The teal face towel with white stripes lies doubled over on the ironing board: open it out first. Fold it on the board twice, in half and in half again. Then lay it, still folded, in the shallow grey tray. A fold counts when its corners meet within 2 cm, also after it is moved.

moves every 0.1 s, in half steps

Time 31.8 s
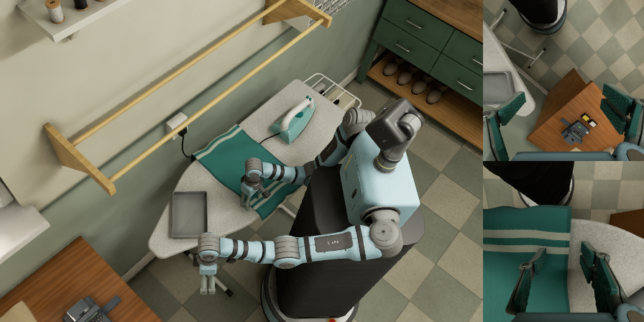C557 R541917472505600495431499428060e594871476 L498872380500600500502500400120e557829381

R499508499510500490500
R510506507
R519504517
R522504523
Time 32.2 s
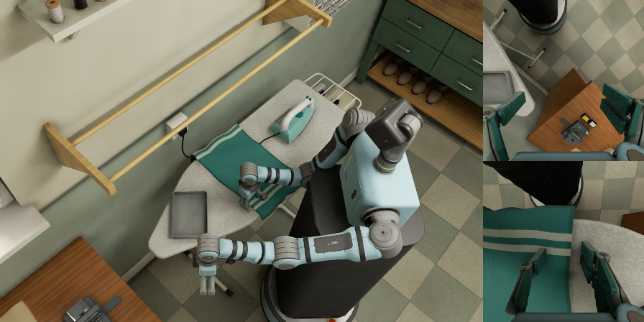C557 R542918473513599502431510428060e594870476 L498872379500600500502500400120e556828381

R521502525500500500497
R518498519499500501500
R512492513496500504492
R511488512491500508500
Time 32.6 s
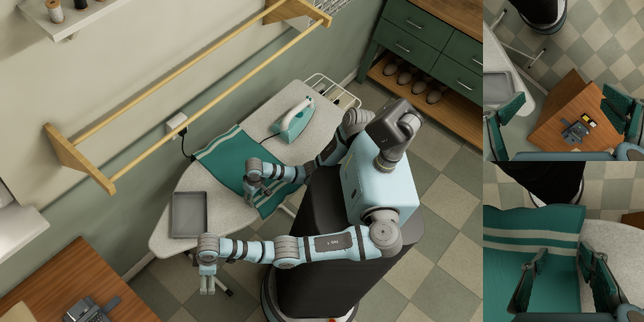C557 R545918477511599500431507428052e598872479 L498872380500600500502500400120e556828381

R510486510488500511492
R511486512487500510500
R511488512487500510488
R510492510488500508500
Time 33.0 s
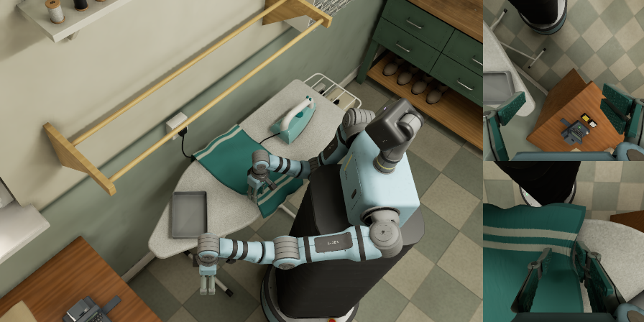C557 R547915479503600491431495428036e603875485 L498872380500600500502500400120e556828381

R508498509493500507481
R506506506
R504512502500500500475
R500516497503500494500
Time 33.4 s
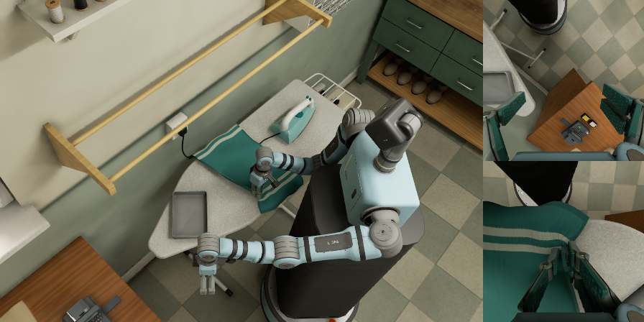C557 R548915480500599488431491428015e606876489 L498872380500600500502500400120e556828381

R497514494507500493500
R496510496506500494500
hold
hold
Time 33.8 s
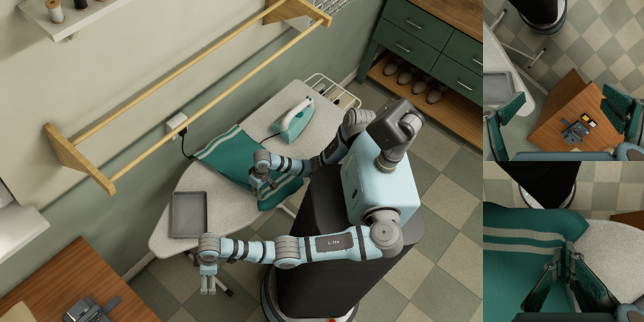C557 R548916480503600491431496428003e604875486 L498872380500600500502500400120e556828381

hold
hold
hold
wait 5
R504488502492500527500
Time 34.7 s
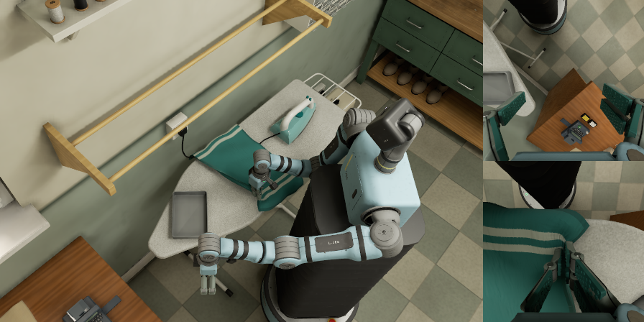C557 R548916480504600491431496428003e603875486 L498872380500600500502500400120e556828381

R511464506486500546500
R521446510485498539500
R526444516487496518500
R532450525491496508500
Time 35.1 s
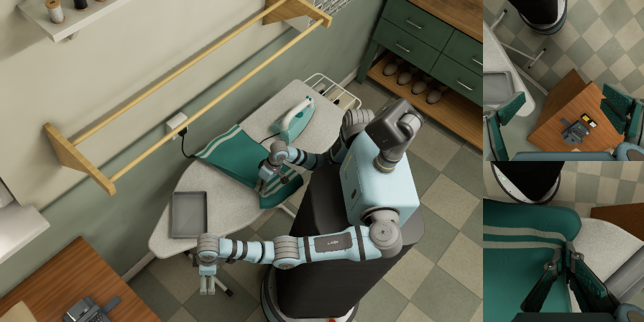C557 R551907482480596483435474429003e617877496 L498872380500600500502500400120e556828381

R536452532496498507500
R540454534501500510500
R540458531508500512500
R529472519508500509500
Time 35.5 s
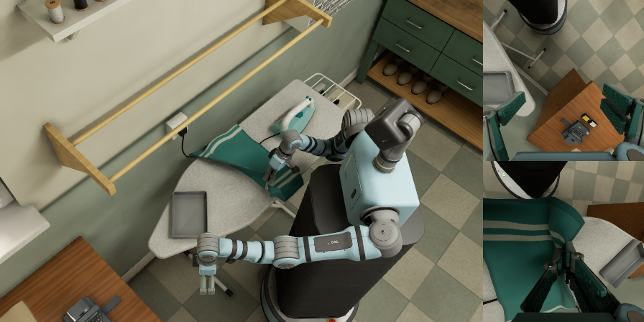C557 R558898488474595483437470428003e625874511 L498872380500600500502500400120e556828381

hold
R503498500500500500500
hold
hold
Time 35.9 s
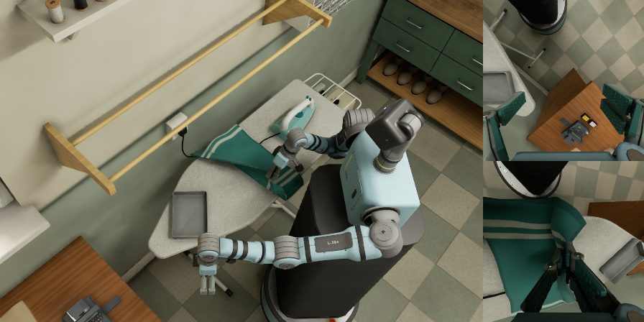C557 R561896490472595485438470428003e626874512 L498872380500600500502500400120e556828381

hold
hold
hold
hold
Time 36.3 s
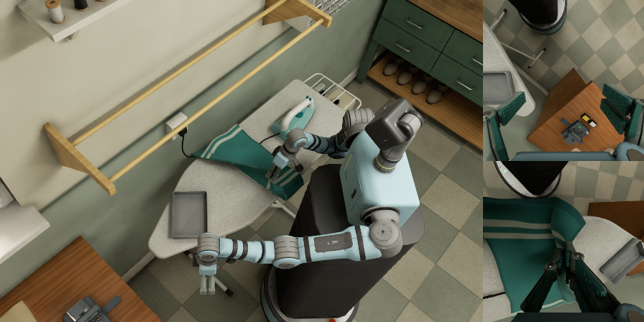C557 R561896490472595485438470428003e626874512 L498872380500600500502500400120e556828381

hold
hold
hold
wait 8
R522500520487498498500
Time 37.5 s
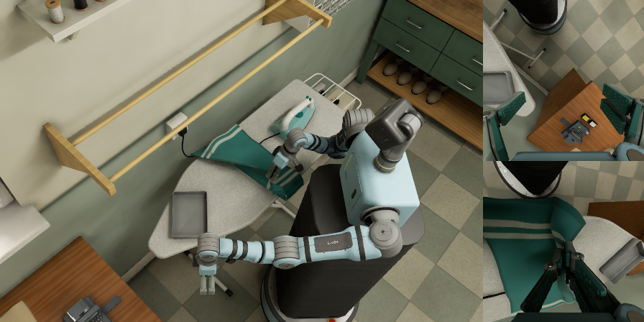C557 R561896490471595485438470428003e626874512 L498872380500600500502500400120e556828381

R547500538475498497500
R564502544470500498500
R564506544473502501500
R559512535483500505500
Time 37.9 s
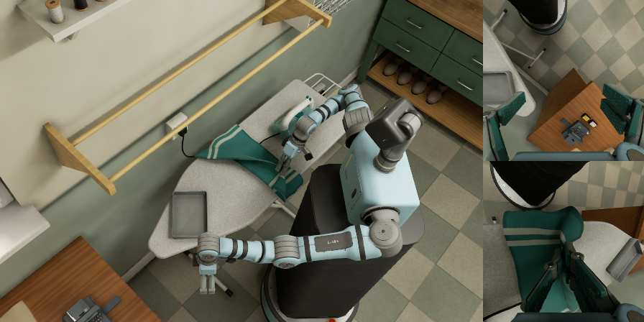C557 R573897500471591470437458434003e636842551 L498872380500600500502500400120e556828381

R549518531497498508500
R552526520504496507500e408356543
R556530513507494504500e456438514
R546526511507496502500e506492500
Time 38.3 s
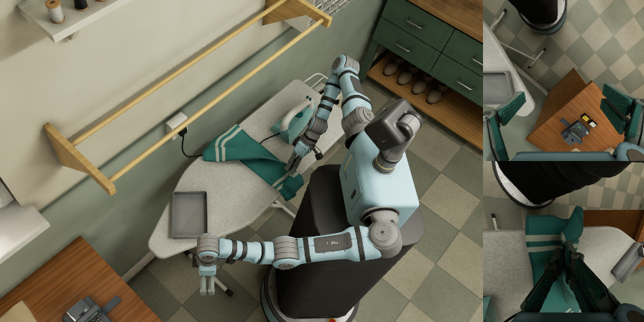C557 R582902503468590471441457432003e625814562 L498872380500600500502500400120e556829381

R522512512e516506499
Re503502500
hold
hold
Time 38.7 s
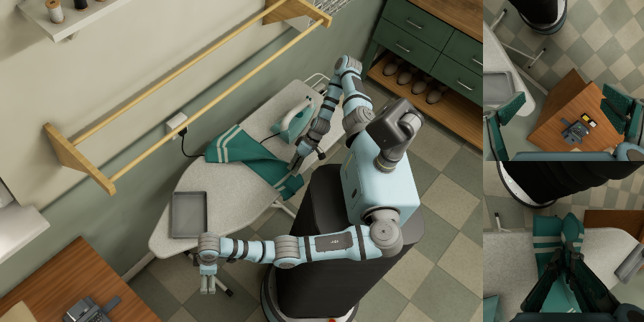C557 R585904505468591473441458431003e627814562 L498872380500600500502500400120e556828381

hold
hold
hold
hold
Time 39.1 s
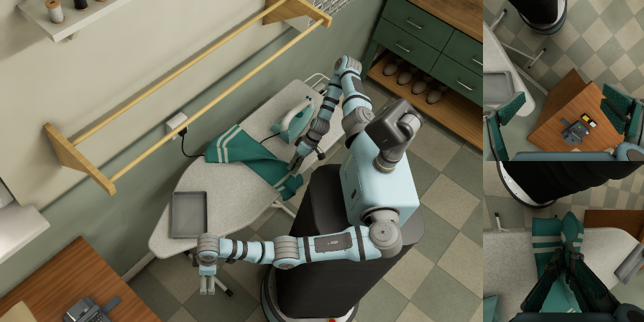C557 R585904505468591473441458431003e627814562 L498872380500600500502500400120e556828381

hold
hold
hold
hold
